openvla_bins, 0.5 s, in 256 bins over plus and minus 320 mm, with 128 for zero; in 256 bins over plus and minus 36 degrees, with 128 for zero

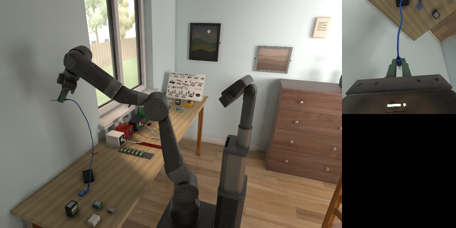R -487 -69 1013, -54 74 41, 32 63 -71, 14. Base. Camera 870, 1 -92 -40

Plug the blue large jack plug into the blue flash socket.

135 98 111 136 103 181 0 128 128 128
